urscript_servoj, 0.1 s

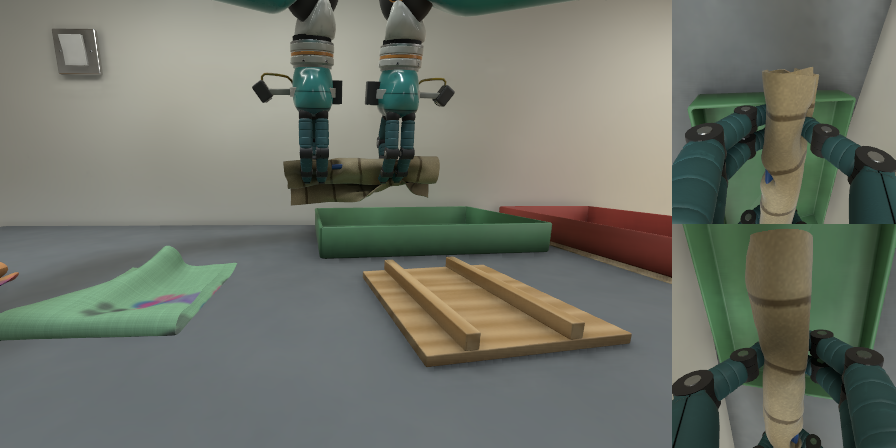R joints 127 51 -76 80 89 -87 -128, 644 -87 119, 26 2 -97, -96 -10 -26, 12, tips 0 -18 144, 12 11 146, -12 12 146. L joints 134 43 -83 76 -88 86 67, 636 35 119, 26 2 -97, 96 9 26, 15, tips 0 20 145, 12 -12 147, -12 -13 146. Torso joints 316. Base. Head 0 10. Camera 180 0 114, 98 0 -17, 0 -100 0
servoj([2.2238, 0.8838, -1.3188, 1.3897, 1.5485, -1.5239, -2.2384]) # right
rq_move(230) # right
set_thumb([0.000, -0.018, 0.144]) # right
set_index([0.012, 0.011, 0.146]) # right
set_middle([-0.012, 0.012, 0.146]) # right
servoj([2.3327, 0.7504, -1.4522, 1.3186, -1.5354, 1.4968, 1.1746]) # left
rq_move(224) # left
set_thumb([0.000, 0.020, 0.145]) # left
set_index([0.012, -0.012, 0.147]) # left
set_middle([-0.012, -0.013, 0.146]) # left
set_torso([0.316])
set_base([0.000, 0.000, 0.0000])
set_head([0.0001, 0.1743])

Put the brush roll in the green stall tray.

servoj([2.2039, 0.9362, -1.3097, 1.4126, 1.5286, -1.5021, -2.2687]) # right
rq_move(254) # right
set_thumb([0.000, -0.017, 0.144]) # right
set_index([0.012, 0.010, 0.146]) # right
set_middle([-0.012, 0.010, 0.146]) # right
servoj([2.3416, 0.6854, -1.4571, 1.2601, -1.5626, 1.4811, 1.1827]) # left
rq_move(254) # left
set_thumb([0.000, 0.017, 0.144]) # left
set_index([0.012, -0.008, 0.145]) # left
set_middle([-0.012, -0.011, 0.146]) # left
set_head([-0.0006, 0.1758])
